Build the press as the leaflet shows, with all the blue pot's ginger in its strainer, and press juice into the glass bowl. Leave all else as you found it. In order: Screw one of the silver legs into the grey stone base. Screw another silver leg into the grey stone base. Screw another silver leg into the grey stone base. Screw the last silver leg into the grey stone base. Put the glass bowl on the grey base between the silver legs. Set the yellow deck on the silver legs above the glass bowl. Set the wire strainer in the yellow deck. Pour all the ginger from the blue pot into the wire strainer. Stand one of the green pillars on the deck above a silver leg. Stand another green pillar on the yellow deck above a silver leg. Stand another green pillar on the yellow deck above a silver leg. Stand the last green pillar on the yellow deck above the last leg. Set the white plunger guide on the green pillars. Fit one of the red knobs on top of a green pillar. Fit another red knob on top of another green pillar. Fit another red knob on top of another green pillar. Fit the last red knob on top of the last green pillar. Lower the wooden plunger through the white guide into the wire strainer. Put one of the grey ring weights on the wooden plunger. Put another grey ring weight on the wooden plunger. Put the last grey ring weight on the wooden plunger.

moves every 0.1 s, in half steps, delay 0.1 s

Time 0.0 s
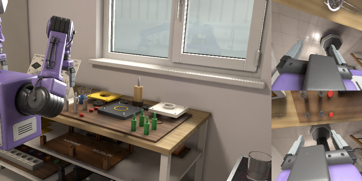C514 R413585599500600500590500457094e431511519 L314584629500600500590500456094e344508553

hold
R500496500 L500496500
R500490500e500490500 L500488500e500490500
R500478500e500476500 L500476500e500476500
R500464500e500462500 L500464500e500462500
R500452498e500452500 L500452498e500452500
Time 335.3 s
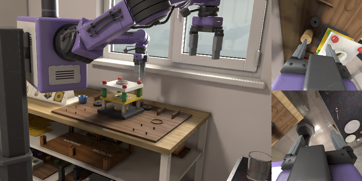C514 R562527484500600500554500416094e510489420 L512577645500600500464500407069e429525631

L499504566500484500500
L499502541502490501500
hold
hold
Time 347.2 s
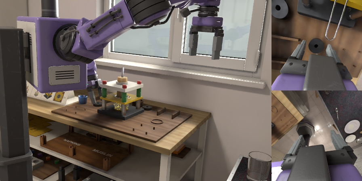C514 R562527484500600500554500416094e510489420 L453622648529594482447500415073e368528635

L500514500
hold
L500500500500500500460
L500500500500500500460
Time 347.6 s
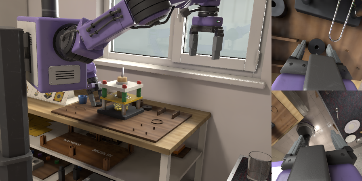C514 R562527484500600500554500416094e510489420 L453624648529594482447500415073e369529635

L500500500500500500460
L500500500500500500490
L500500500500500500490
L500500500500500500490
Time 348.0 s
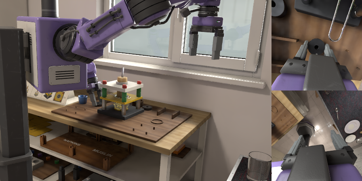C514 R562527484500600500554500416094e510489420 L453624648529594482447500415058e369529635

hold
hold
hold
hold
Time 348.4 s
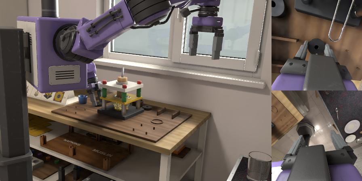C514 R562527484500600500554500416094e510489420 L453624648529594482447500415058e369529635

hold
hold
hold
hold
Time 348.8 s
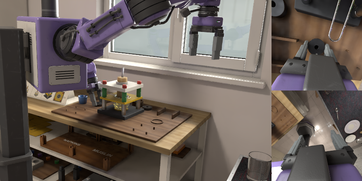C514 R562527484500600500554500416094e510489420 L453624648529594482447500415058e369529635

L500480500
L500456500
L502420499
L503392497
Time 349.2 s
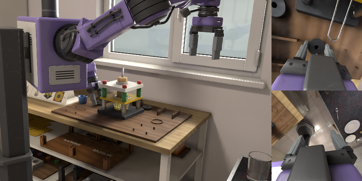C514 R562527484500600500554500416094e510489420 L453622648529594482447500415058e368528635

L505372495
L505364495
L507360496
L508360494498500499500
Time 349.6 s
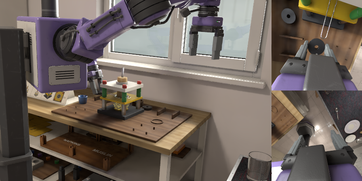C514 R562527484500600500554500416094e510489420 L454600647529594482447500415058e361522632

L516362488
L527366478
L542374466500502500500
L556382455500504500500
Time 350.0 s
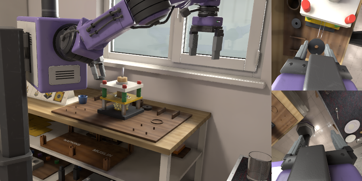C514 R562527484500600500554500416094e510489420 L456578645529594482447500415058e361520632

L566388447e555502525
Re500504500 L571392442500504500500e567506528
L574396439
L577404438500504500500
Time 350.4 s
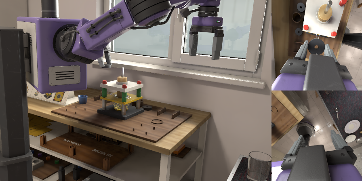C514 R562527484500600500554500416094e510490420 L467559637528594482446500416058e371520636

L587428430
L595454424501504498500
L600482419501504498500e610502515
L595498422501504498500e603506509
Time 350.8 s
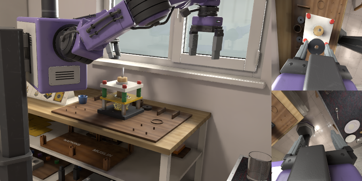C514 R562527484500600500554500416094e510490420 L481548625528594481444500417058e388520640

L575516437e585514500
L551528456e556514498
L527526476
hold
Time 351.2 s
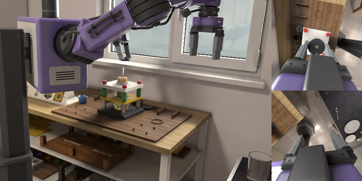C514 R562528484500600500554500416094e510490420 L494551615528594481443500418058e399522640

hold
hold
L500498500500502500500
hold
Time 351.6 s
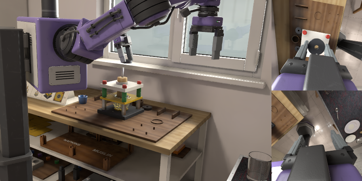C514 R562527484500600500554500416094e510490420 L495552615528594481443500418058e399522640

hold
hold
hold
hold
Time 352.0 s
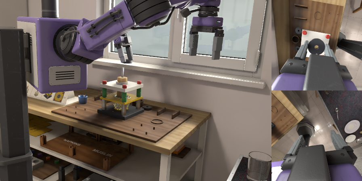C514 R562527484500600500554500416094e510490420 L495552615528594481442500419058e399522640

hold
hold
L498498499
hold
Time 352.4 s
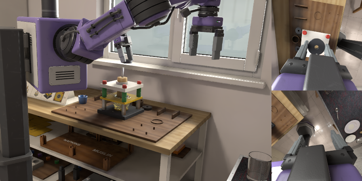C514 R562527484500600500554500416094e510490420 L495552615528594481442500419058e399522640

hold
hold
hold
hold
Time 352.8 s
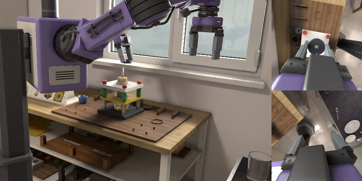C514 R562527484500600500554500416094e510490420 L495552615528594481442500419058e399522640

hold
L487508511
L474518520498500501500
L471530523
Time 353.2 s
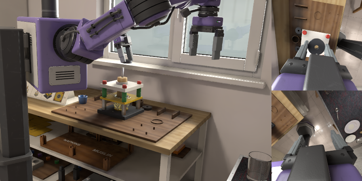C514 R562528484500600500554500416094e510490420 L494553615528594481442500418058e397522640

L474536518
L485534510
L493530504
L496530501
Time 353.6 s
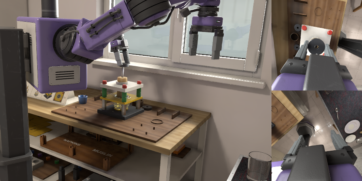C514 R562527484500600500554500416094e510490420 L490559618527594479442499419058e393524640

L498534499
L496540499
L496546501
L496548501e492518498
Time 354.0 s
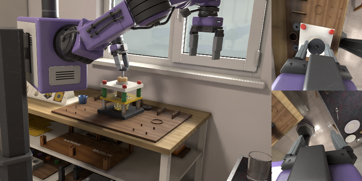C514 R562527484500600500554500416094e510490420 L490565618527594479442499419058e392526640

L496548501e490522497
L496540501
L498530499
L498516499
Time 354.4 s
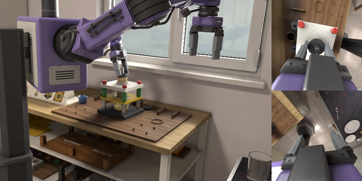C514 R562527484500600500554500416094e510489420 L489573619527594479442499419058e391529640

hold
hold
hold
hold
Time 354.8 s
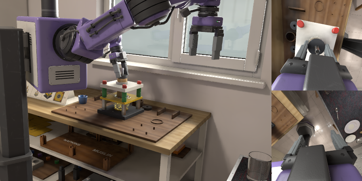C514 R562527483500600500554500416094e510489420 L489574618528594480442499419058e391529640

hold
hold
L500498500
hold
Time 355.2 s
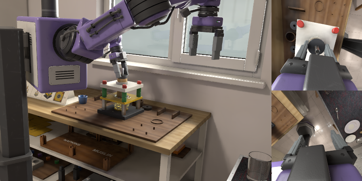C514 R562527484500600500554500416094e510489420 L489574619528594479442499419058e391529640

hold
hold
hold
hold
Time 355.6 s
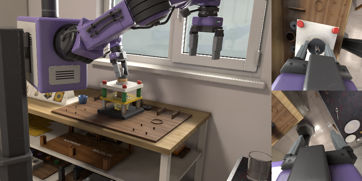C514 R562527484500600500554500416094e510489420 L489574619527594479442499419058e391529640

hold
hold
L500498500500500500512
L500500500
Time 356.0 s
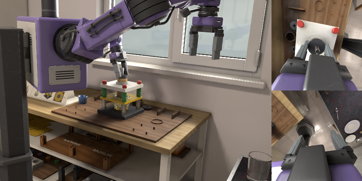C514 R562527484500600500554500416094e510489420 L489574619527594479442499419058e391529640

hold
L500490500
L500470500
L500438508502496501500
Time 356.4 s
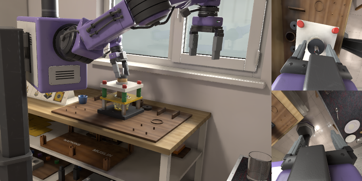C514 R562527484500600500554500416094e510489420 L489573619527594479442499419070e391528640

L499408520503490503504
L501408550506474510500
L502430585508454517500e524470502
L503476613508440523500e529482501
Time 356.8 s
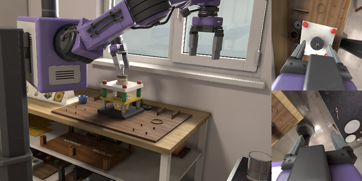C514 R562527483500600500554500416094e510489420 L489560623526595484449499414074e393522640

L502520625507434527500e537496500
L501556627507432529500
L501578622505434528500
L500590616505436526500
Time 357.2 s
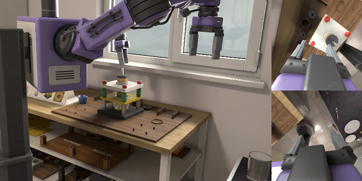C514 R562527484500600500554500416094e510489420 L490563643515599495485497401074e400522640

L499600605504442524500
L499612582503454519500e544530491
L498628553503470511500e533542492
L499638529502484507500e523554490
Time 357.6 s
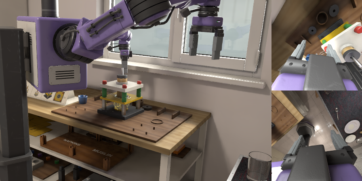C514 R562528484500600500554500416094e510490420 L490579660503600499516498401074e408526639

L498644516501492502500e518556488
L497644510e518556486
L498642506502496501500e521556483
L499626504
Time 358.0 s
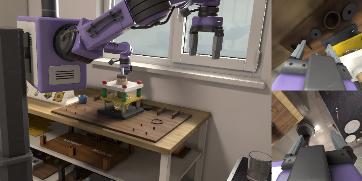C514 R562527484500600500554500416094e510489420 L490602663500600499522499402074e411535637

L499602502500498500500
L498570501
hold
L498516499
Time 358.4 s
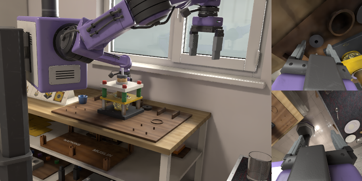C514 R562527484500600500554500416094e510489420 L490618664500600499523499403074e414540635

hold
hold
hold
hold
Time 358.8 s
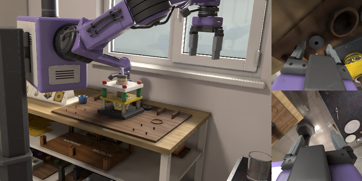C514 R562527484500600500554500416094e510489420 L489619664500600499523499403074e414540635

hold
hold
hold
hold
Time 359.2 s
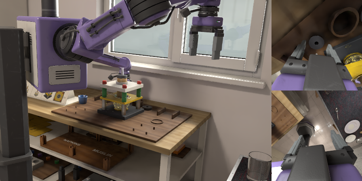C514 R562527484500600500554500416094e510489420 L489619664500600499523499403074e414540635

L504512501502500501500
L505524503
L504534501
L502534501
